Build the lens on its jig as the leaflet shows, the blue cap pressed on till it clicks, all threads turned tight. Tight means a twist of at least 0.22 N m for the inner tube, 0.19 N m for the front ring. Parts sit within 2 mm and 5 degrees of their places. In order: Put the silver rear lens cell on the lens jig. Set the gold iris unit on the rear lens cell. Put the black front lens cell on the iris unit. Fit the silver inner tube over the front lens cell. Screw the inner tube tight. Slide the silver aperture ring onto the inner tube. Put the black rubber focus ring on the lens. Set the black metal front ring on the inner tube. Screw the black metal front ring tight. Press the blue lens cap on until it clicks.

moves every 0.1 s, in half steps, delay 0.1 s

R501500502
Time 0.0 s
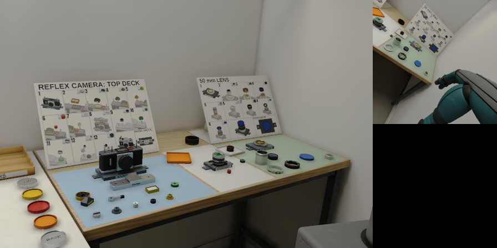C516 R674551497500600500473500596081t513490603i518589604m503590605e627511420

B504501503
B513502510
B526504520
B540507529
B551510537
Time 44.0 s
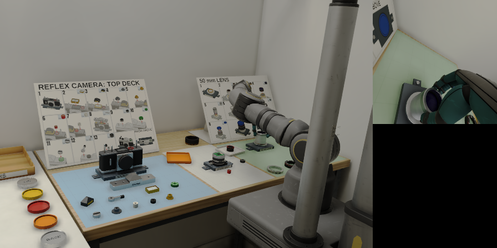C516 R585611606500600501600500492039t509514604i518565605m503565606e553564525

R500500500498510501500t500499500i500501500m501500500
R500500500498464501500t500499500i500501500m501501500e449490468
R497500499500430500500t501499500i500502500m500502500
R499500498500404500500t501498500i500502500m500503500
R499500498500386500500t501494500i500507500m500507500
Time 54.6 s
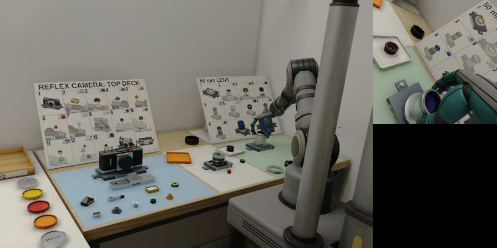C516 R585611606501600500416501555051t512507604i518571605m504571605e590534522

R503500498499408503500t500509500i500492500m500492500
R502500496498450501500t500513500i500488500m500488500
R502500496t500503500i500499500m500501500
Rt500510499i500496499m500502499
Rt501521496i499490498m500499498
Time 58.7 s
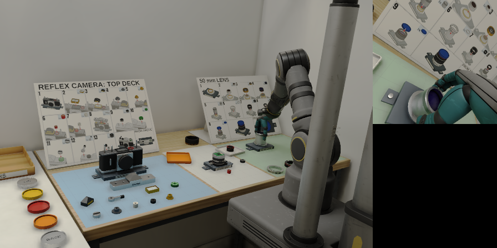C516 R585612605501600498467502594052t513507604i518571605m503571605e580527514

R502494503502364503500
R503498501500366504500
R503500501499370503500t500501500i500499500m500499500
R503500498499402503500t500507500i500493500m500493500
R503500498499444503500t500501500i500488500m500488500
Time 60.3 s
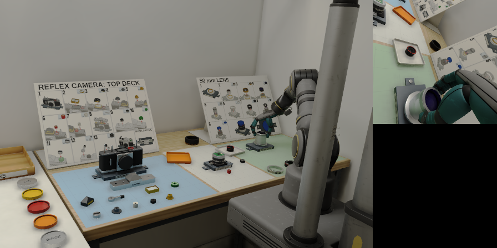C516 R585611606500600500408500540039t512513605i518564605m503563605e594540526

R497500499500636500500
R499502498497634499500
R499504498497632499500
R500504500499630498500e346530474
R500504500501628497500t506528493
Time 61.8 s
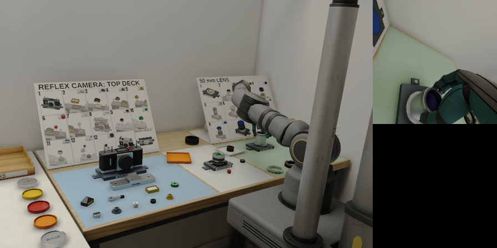C516 R585611606500600500599500484039t510514604i518565605m503565605e559566529

R498500501498454501500t501498500i499501500m500501500e438484461
R497500499500422500500t501498500i500502500m500502500
R497498499500400500500t501497500i500503500m500503500
R500498500502384499500t501494500i500506500m501506500
R502498499502370499500t501496500i500505500e467408429
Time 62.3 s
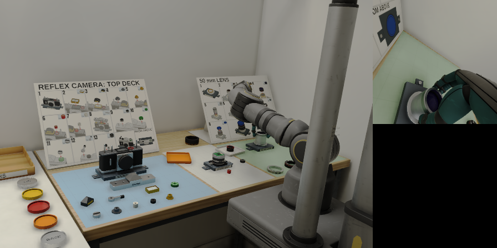C516 R585611606499600500599501515045t511510604i518568605m502568605e549562522

R501500497502366499500t501498500i500502500m501502500
R501504497502364499500t501500500i500499500
R501506497502366499500
R500500500502366499500
R498492501503368501500
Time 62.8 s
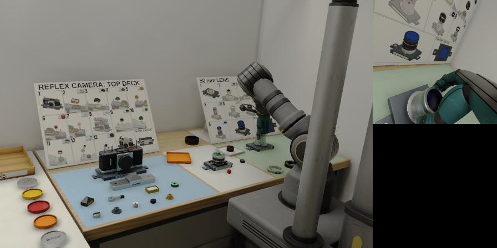C516 R585613606499600498540502592052t512507604i517572605m504572605e556536512

R498486504506368501500
R499486506504366502500e617508535
R499490506504366502500e583540549
R499494503502364503500e564566564
R501498502500366504500
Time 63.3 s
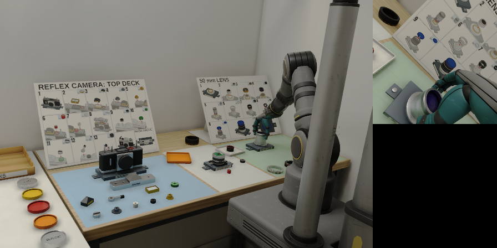C516 R585611606502600499435501576052t512507604i517571605m504572605e590533520

R503498501500368504500
R503500498499392503500t500506500i500494500m500494500
R505502497499434503500t500511500i500489500m500489500
R502502496498472501500t500512500i500488500m500488500
Rt500502500i501500500m500501500
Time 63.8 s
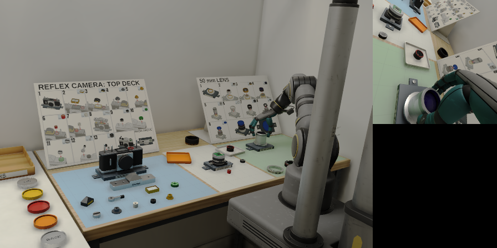C516 R585611606500600500400500509044t513510605i517567605m504567605e597550531

R500500500500498500500t501511498i500495499m500501499
Rt502522495i500489497m500498498
Rt502527494i499484497m500494498
Rt502525494
R497498499500522500500t503533490i499477494m500488497
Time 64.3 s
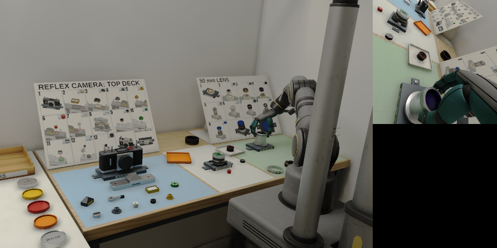C516 R585611606500600500400500506040t513513604i518566605m503565605e597551532

R498500501500564500500t503534489i499476494
R497500499500602500500t503535488i499475493m500488497
R497500499500622500500
R498500501499628498500t504536487
R498500501499630498500e435434439
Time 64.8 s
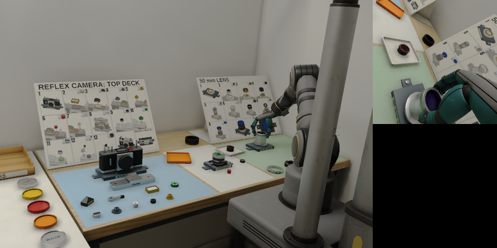C516 R585611606500600500415500553038t512513604i517564605m503563605e593536523

R500502500499630498500
R500502500499630498500
R500506500499630498500
R500504500499630498500
R498500501501620497500e326594487
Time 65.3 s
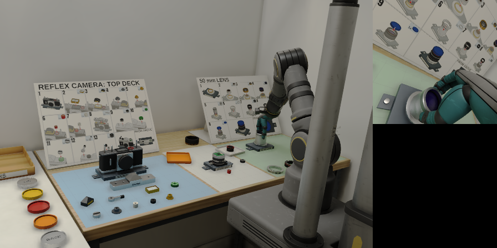C516 R585611606499600499509501600038t512514604i517565605m503564605e567530512

R497498502502598496500
R497498502502576496500
R498500501501564497500
R498500501499560498500
R498500501499560498500
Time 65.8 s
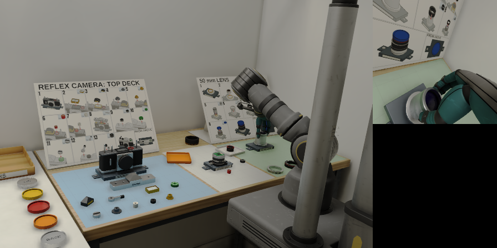C516 R585611606499600501566500575038t512514604i517565605m503564605e548545511

R498500501499560498500
R500500500499562498500
R500500500497562499500
R502500499498562501500
R501500497498554501500t511534489m501487497
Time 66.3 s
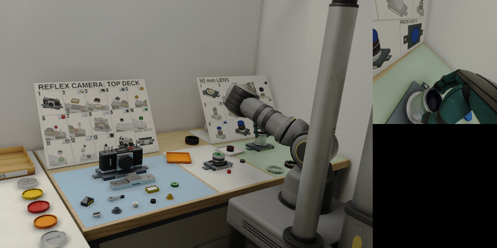C516 R585611606500600500593500537038t507514604i518565605m503565605e546558517

R501500497500542500500
R500498500500500500500t514534489
hold
Rt515535488
hold
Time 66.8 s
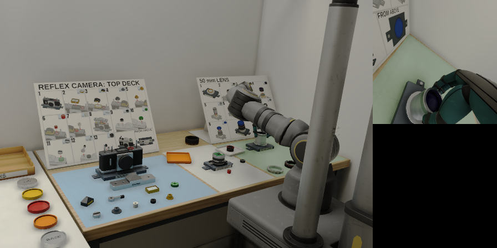C516 R585611606500600500598500520038t508514604i518565605m503564605e548561520

hold
Rt513534489i499476494m500488497
R499500503500504500500t507517497i499488498m500494499
Rt499500500i499500500m501500500
Rt500499500i499501500m500501500
R500498500t501499500i500502500m500502500
Rt502498500i500502500m500502500
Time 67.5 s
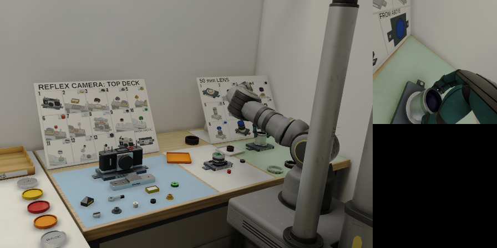C516 R585611606501600500598499519041t506512604i518566605m503566606e548561521

Rt501497500i500503500m500503500
Rt503490500i499509500m500509500
R501496502t504488500i499513500m500513500
R501492502t504487500i500513500m500514500
R500484500m500508499
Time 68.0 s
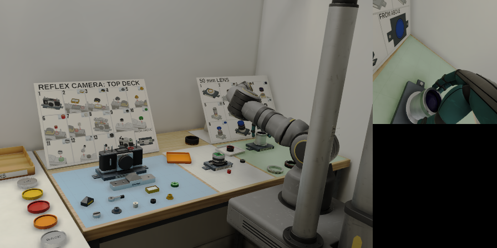C516 R585611606500600500598500519062t510502604i518578606m503577606e548561521

R500470496500502500500i500502499
R500458486
R502458447500504500500
R503468404500506500500i500501500
R502482366500508500500e429458391
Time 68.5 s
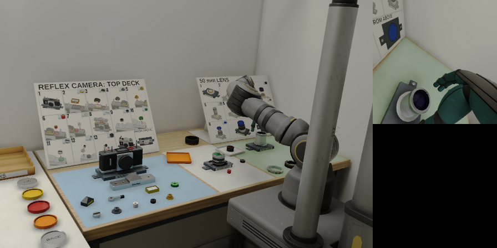C516 R585603598500600500599500517074t512496604i518582605m503582605e544555514

R504494350500510500500t501501501e436464380
R505500343498512501500e445472376
R504502341498514501500
R505510343497514499500
R504524350497514499500
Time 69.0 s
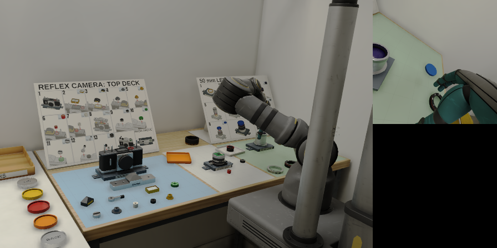C516 R586602567499600501600501509073t513496605i518583605m503582605e534549492

R504552372497512499500
R502574402497510499500
R503578441
R502562473
R503536493
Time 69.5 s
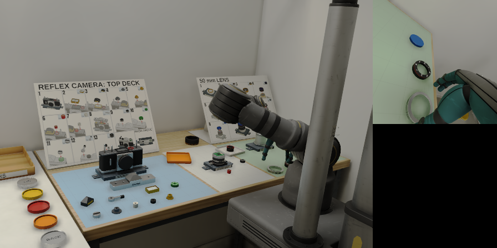C516 R586615544500600500600500502073t513497605i518583605m503582605e530550471

hold
R501504502
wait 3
R501502502
R501508502
R502512503
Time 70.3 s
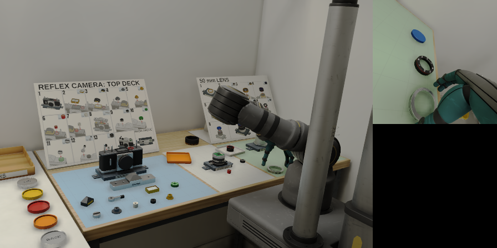C516 R586619544500600500600500502073t513497605i518583605m503582605e529551472

R504512502
R504510502
R501510502t500501499i500496500m500496500
R501512502t500503499
R501512502t500506499i500493500m500494500
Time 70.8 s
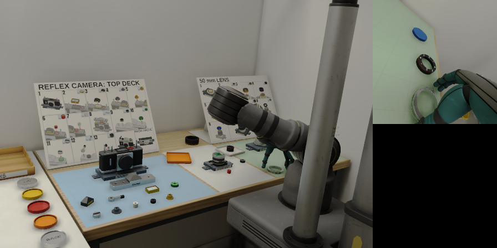C516 R587621544500600500600500502072t513497605i518582605m503582605e529552473

R501508502500504500500t500510500i500490500m500490500
Rt500513500i500487500m500487500
R500500500500504500500t500504500i500498500m500499500
Rt500508500i500497500m500501500
Rt500516500i500493500m500499500
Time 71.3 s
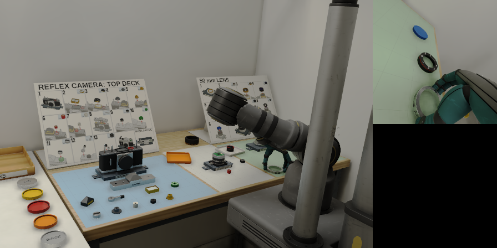C516 R587623544500600500600500500055t513504604i518572605m503572605e529552474

R501500502t501518499i500489500m500496500
Rm500495500
Rt501517498i499487499m500493499
hold
hold
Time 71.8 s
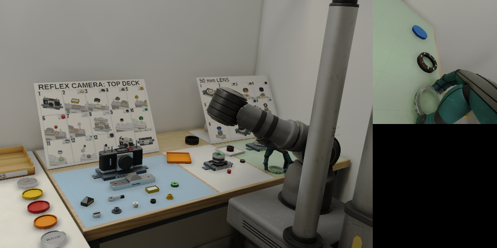C516 R587623544500600500600500500053t513507605i518572605m503572605e529553474

R501500502
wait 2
R501482502500498500500
R502462503500494500500
R501430513500478500500e510476475
R502408529500460500500
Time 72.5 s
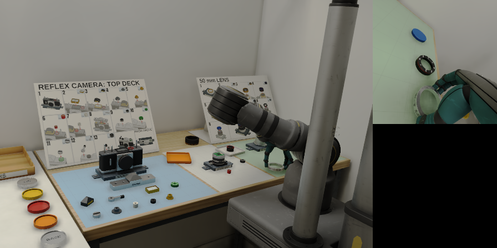C516 R587617545500600500600500504053t513507604i518572605m503572605e529550472

R499404562500440500500
R499418591500428500500
R499446614500420500500
R499470626502416499500
R499488629502414499500
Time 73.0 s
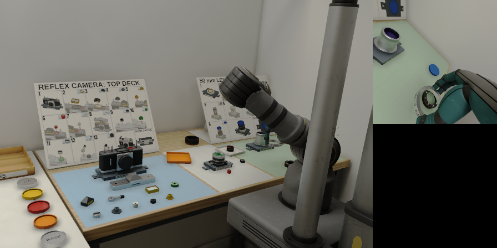C516 R587601561500600499587501549053t513507604i518572605m503572605e536539474

R498496631503414501500
R498500634501416502500
R498500639504418502500
R497498633504426502500
R496500621506438501500
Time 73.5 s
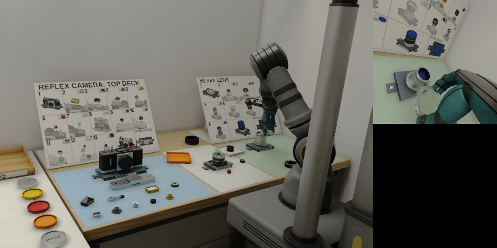C516 R586602590501600498540502592053t513507604i518572605m503572605e557524494

R497506589504458502500
R498516556504474502500
R498514527
hold
hold
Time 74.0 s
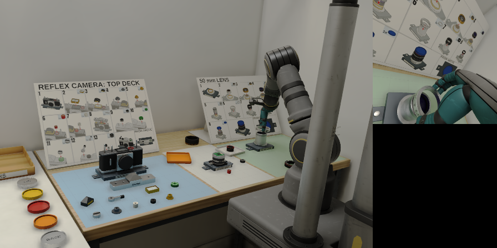C516 R586603606500600500515500599053t513507604i518572605m503572605e570526508

hold
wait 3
R499500498
hold
hold
hold
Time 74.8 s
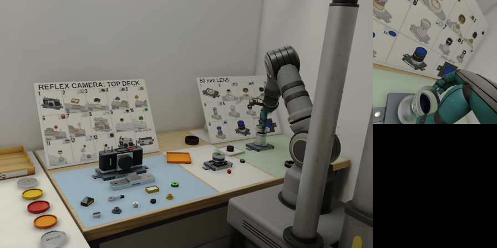C516 R586603606500600500515500599053t513507604i518572605m503572605e570526509

R498500501
R498504501
R497508499
R497512499
R497514499
R498514501
R500512500
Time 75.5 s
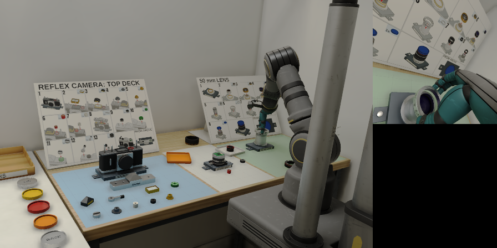C516 R585606606500600500515500599053t513507604i518572605m503572605e570526509

R500512500
R500512500
R498512501
R500512500
R500512500
